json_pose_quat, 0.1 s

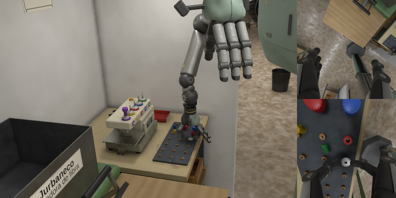R 301 -438 15, 0 0 -100, -95 33 1, 19, tips 0 -21 129, 23 91 139, 0 16 131, -23 91 139. L 443 301 624, 0 0 -100, 0 -100 0, 126, tips 0 76 145, 23 -74 147, 0 -74 147, -23 -74 147. Base. Camera 678 895 803, -12 -92 -37, -99 16 -7
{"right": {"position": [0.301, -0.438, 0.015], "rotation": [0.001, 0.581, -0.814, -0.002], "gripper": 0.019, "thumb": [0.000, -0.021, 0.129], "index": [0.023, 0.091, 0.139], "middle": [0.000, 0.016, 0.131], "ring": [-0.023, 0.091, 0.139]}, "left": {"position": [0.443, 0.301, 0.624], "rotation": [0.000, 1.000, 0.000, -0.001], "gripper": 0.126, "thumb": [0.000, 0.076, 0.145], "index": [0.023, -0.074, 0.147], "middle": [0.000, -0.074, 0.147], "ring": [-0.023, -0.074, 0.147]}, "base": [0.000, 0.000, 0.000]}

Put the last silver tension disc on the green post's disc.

{"right": {"position": [0.302, -0.439, 0.030], "rotation": [0.002, 0.577, -0.817, -0.003], "gripper": 0.004, "thumb": [0.000, -0.016, 0.127], "index": [0.023, 0.091, 0.138], "middle": [0.000, 0.009, 0.128], "ring": [-0.023, 0.090, 0.139]}, "left": {"rotation": [0.000, 1.000, 0.000, 0.000]}}
